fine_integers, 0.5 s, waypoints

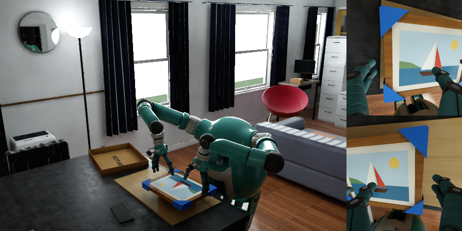R 432 -132 1033, 2 20 -98, -11 -97 -20, 120, tips 0 -70 146, 12 67 147, -12 68 147. L 438 83 1029, 10 -23 -97, -13 -97 21, 120, tips 0 69 145, 12 -68 147, -12 -68 147. Base. Camera 1537 955 1772, -71 -65 -27, -67 74 -2
43215,-13150,103282,-29324,1580,-107,12002,0,-6964,14573,1152,6732,14700,-1152,6763,14696,43813,8307,102939,29100,-1797,1691,11963,0,6896,14535,1151,-6792,14665,-1151,-6760,14665,0,0,0

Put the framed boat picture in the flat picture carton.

43311,-9480,103264,-29361,1041,-47,12014,0,-6972,14582,1152,6748,14697,-1152,6774,14696,43234,11979,102933,29138,-1237,1772,12012,0,6834,14602,1151,-6827,14655,-1152,-6796,14655,357,-1919,-313
